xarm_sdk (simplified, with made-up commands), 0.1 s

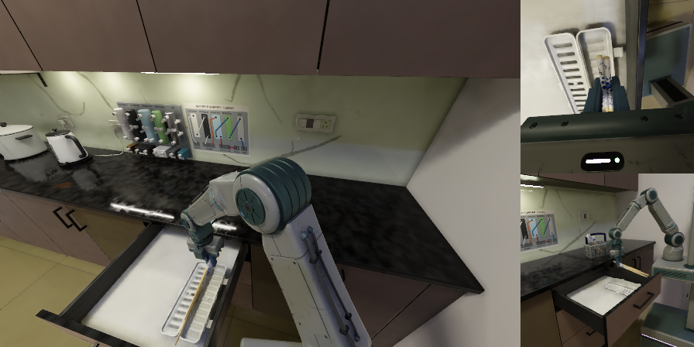R 361 359 850, -7 -8 -99, -19 -98 9, 12. Base. Camera 13 157 1469, 84 5 -54, 7 -100 0
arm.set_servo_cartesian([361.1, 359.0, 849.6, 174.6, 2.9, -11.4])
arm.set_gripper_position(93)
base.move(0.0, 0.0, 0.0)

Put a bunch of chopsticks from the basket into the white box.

arm.set_servo_cartesian([354.5, 359.6, 812.7, 175.2, 4.8, -11.3])
arm.set_gripper_position(67)
